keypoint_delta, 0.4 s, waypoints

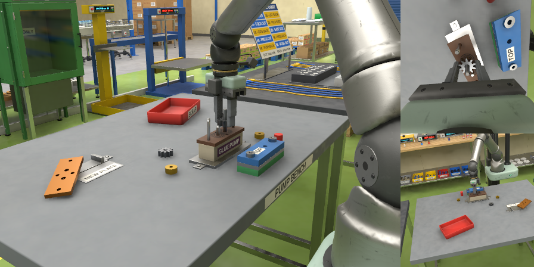R 61 291 964, 0 100 0, 61 0 -79, 39. Base. Camera 383, 0 32 95, 100 1 0

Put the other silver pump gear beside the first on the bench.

R498439501507500492495500507
